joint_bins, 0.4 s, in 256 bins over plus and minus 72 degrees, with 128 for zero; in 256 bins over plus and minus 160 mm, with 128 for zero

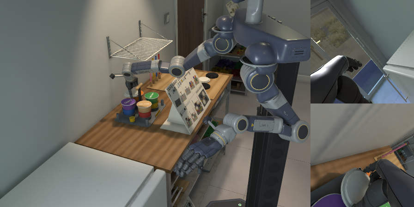R joints 31 59 -22 21 -20 -71 75, 566 -573 130, -9 -2 -100, 1 -100 2, 66, tips 15 -9 124, 15 101 125, 6 44 66, -10 42 59, -21 40 54. L joints -8 -32 36 136 3 -42 17, 360 388 287, 43 25 -87, -75 -43 -50, 96, tips 15 12 123, 21 -106 124, 4 -106 125, -13 -107 122, -28 -104 102. Torso joints 725. Base. Camera 506 1201 1009, -4 -88 -48, -100 8 -5

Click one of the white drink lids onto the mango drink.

135 124 128 132 127 130 125 137 127 127 128 128 128 128 128 128 128 128 128 128 128 128 128 128 128 128 128 128 128 128 255 128 128 128 128 128 128 128 128 128 128 128 128 128 128 128 128 128 128 128
